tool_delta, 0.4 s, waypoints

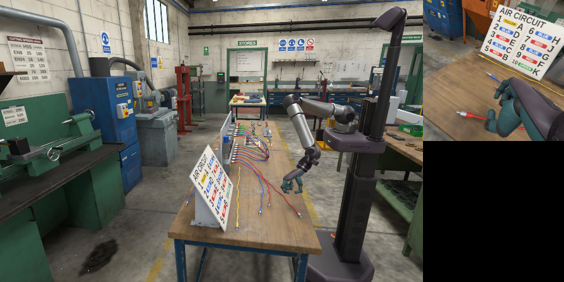R 400 625 1028, -1 94 -35, -100 0 4, 14, tips 17 26 106, 17 68 108, 6 44 74, -10 41 66, -21 39 59. Base. Camera 709, -1 31 95, 100 2 0

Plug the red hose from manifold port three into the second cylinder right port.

R532477549507499481501t500500500i500500500m500500501r500499500l500500500 B500500500
